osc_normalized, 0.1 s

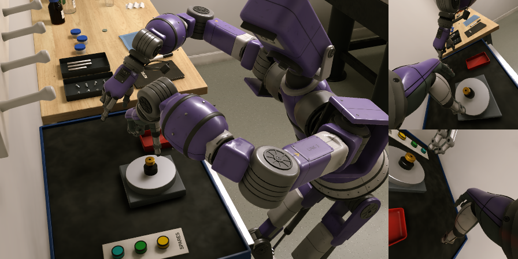R 550 -243 128, 28 -18 -94, 76 65 10, 59, tips 15 -4 124, 16 96 125, 6 44 75, -10 40 66. L 500 -19 172, 0 0 -100, -26 97 1, 85, tips 15 4 124, 24 -94 126, 6 -98 125, -10 -40 66. Base. Camera 665 862 888, -25 -75 -61, -95 32 -1

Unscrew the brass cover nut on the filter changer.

[0.000, 0.000, 0.000, 0.000, 0.000, 0.000, 0.12, 0.000, 0.030, 0.000, 0.000, -0.019, -0.001, 0.000, 0.000, 0.000, 0.000, 0.000, 0.000, 0.000, 0.000, 0.000, -0.001, -0.005, 0.006, -0.37, 0.000, -0.033, 0.000, -0.001, 0.029, 0.001, 0.000, 0.029, 0.000, 0.000, 0.000, 0.000, 0.000, 0.000, 0.000]
